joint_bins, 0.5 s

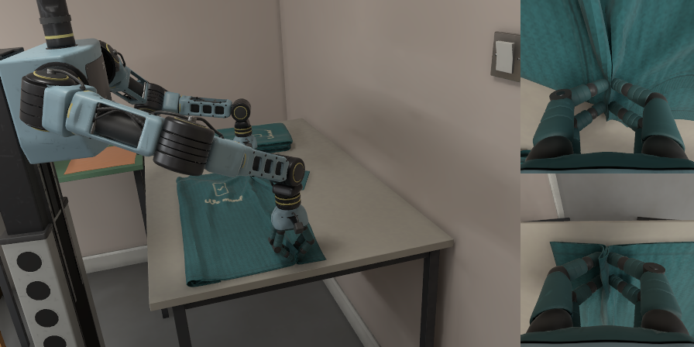R joints 72 27 -105 70 -98 63 40, 520 -161 14, 0 0 -100, -99 -11 0, 1, tips 19 -11 127, 19 6 125, -19 8 126, -19 -9 126. L joints 23 50 -31 77 54 -81 15, 466 417 14, 0 0 -100, -99 -11 0, 1, tips 19 12 127, 19 -6 125, -19 -8 126, -19 9 126. Torso joints 754. Base. Camera 374 -1155 643, 8 92 -38, 99 -12 -9

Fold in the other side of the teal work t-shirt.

128 129 128 131 127 128 130 57 128 113 134 128 152 139 128 152 139 128 104 139 126 129 128 130 129 128 129 57 128 144 135 128 104 139 128 103 139 128 152 139 128 128 128 128
